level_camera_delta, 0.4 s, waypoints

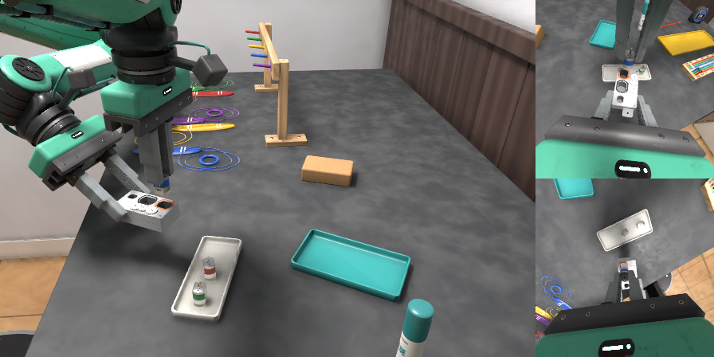R -134 283 489, -1 100 -1, -36 -1 -93, 14. L -186 342 505, 71 63 -31, -40 0 -92, 41. Camera 432, 0 52 86, 100 -1 0

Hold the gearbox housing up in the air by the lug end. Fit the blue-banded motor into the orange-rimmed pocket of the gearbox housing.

R496510500500504500486 L500500500500500500490
